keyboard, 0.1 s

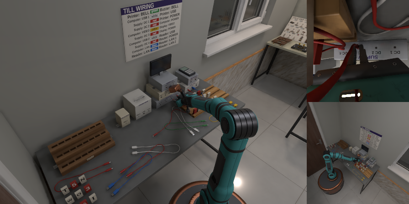R 178 970 1176, -44 56 70, -76 17 -62, 11. Camera 1807, 0 64 77, 100 0 0

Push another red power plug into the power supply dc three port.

> a2 w2 x11
